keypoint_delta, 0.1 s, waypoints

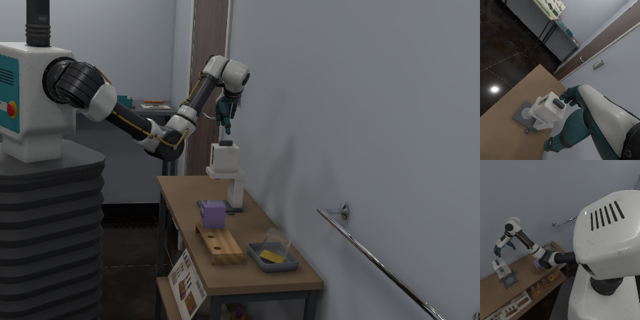R -20 426 1991, 8 99 8, -29 -5 96, 88, tips 15 -5 124, 21 98 125, 4 98 125, -13 99 122, -28 99 105. Base. Camera 751, 2 26 97, 100 -8 0

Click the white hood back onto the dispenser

done
